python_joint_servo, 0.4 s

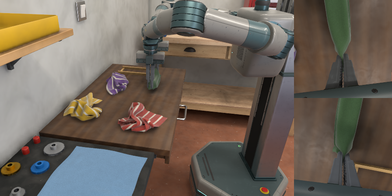R joints 100 34 -101 116 -85 82 0, 532 -130 862, 0 0 -100, 99 -16 0, 5. L joints 108 25 -113 106 102 -71 -24, 570 91 861, 0 0 -100, -99 17 0, 4. Torso joints 594. Base. Camera 594 1177 1333, -1 -89 -45, -100 1 1
right.servo_j([1.741, 0.600, -1.754, 2.019, -1.485, 1.427, -0.007])
right.gripper.move(0.005)
left.servo_j([1.893, 0.435, -1.976, 1.853, 1.785, -1.247, -0.415])
left.gripper.move(0.004)
torso.move(0.594)
base.move(0.000, 0.000, 0.000)

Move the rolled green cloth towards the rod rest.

right.servo_j([1.767, 0.787, -1.771, 2.160, -1.493, 1.444, -0.024])
right.gripper.move(0.000)
left.servo_j([1.894, 0.290, -1.941, 1.852, 1.806, -1.233, -0.302])
left.gripper.move(0.000)
